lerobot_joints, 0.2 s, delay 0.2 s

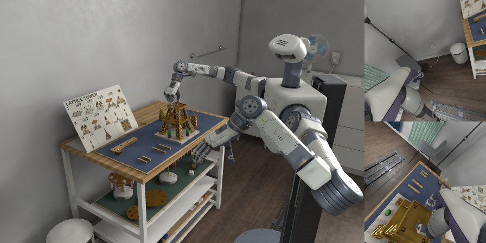R joints 87 71 -76 84 108 -79 -42, 543 -417 207, -9 -10 -99, 57 81 -13, 26, tips 16 19 124, 15 74 125, 6 45 63, -10 43 56, -22 42 51. L joints 19 81 16 131 82 -94 39, 406 363 299, 0 0 -100, -100 0 0, 96, tips 15 12 123, 21 -106 124, 4 -106 125, -13 -107 122, -28 -104 102. Torso joints 659. Base. Camera 530 1212 806, -2 -92 -40, -100 1 1
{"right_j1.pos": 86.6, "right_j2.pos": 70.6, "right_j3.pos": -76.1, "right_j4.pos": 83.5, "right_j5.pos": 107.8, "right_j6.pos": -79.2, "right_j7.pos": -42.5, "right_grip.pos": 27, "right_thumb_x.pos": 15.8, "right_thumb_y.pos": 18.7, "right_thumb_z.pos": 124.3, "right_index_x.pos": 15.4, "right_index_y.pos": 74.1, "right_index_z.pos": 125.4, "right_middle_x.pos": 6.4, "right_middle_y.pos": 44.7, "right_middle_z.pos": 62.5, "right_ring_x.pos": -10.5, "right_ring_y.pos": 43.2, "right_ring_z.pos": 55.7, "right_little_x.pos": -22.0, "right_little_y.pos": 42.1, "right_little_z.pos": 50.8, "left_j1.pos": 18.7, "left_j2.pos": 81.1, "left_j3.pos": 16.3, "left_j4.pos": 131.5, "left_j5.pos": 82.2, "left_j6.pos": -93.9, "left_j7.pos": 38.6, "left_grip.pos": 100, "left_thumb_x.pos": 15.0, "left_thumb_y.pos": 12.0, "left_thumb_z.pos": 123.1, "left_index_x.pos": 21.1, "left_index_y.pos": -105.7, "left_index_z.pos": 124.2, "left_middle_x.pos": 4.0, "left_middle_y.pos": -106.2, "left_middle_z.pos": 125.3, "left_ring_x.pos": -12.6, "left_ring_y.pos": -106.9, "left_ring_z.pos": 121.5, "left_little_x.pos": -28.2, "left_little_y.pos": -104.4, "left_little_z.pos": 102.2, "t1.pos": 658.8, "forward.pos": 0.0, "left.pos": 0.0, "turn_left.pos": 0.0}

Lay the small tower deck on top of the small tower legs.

{"right_j1.pos": 86.0, "right_j2.pos": 70.8, "right_j3.pos": -76.2, "right_j4.pos": 83.7, "right_j5.pos": 107.8, "right_j6.pos": -78.6, "right_j7.pos": -42.6, "right_grip.pos": 12, "right_thumb_x.pos": 15.7, "right_thumb_y.pos": 23.7, "right_thumb_z.pos": 123.3, "right_index_x.pos": 15.4, "right_index_y.pos": 69.1, "right_index_z.pos": 124.4, "right_middle_x.pos": 6.4, "right_middle_y.pos": 44.7, "right_middle_z.pos": 62.4, "right_ring_x.pos": -10.7, "right_ring_y.pos": 43.5, "right_ring_z.pos": 55.5, "right_little_x.pos": -21.4, "right_little_y.pos": 41.4, "right_little_z.pos": 51.0, "left_j1.pos": 18.8, "left_j2.pos": 81.2, "left_j3.pos": 16.2, "left_j4.pos": 131.5, "left_j5.pos": 82.2, "left_j6.pos": -93.8, "left_j7.pos": 38.6, "left_grip.pos": 100, "left_thumb_x.pos": 15.0, "left_thumb_y.pos": 12.0, "left_thumb_z.pos": 123.1, "left_index_x.pos": 21.1, "left_index_y.pos": -105.7, "left_index_z.pos": 124.2, "left_middle_x.pos": 4.0, "left_middle_y.pos": -106.2, "left_middle_z.pos": 125.3, "left_ring_x.pos": -12.6, "left_ring_y.pos": -106.9, "left_ring_z.pos": 121.5, "left_little_x.pos": -28.2, "left_little_y.pos": -104.4, "left_little_z.pos": 102.2, "t1.pos": 658.7, "forward.pos": -0.1, "left.pos": -0.1, "turn_left.pos": 0.0}
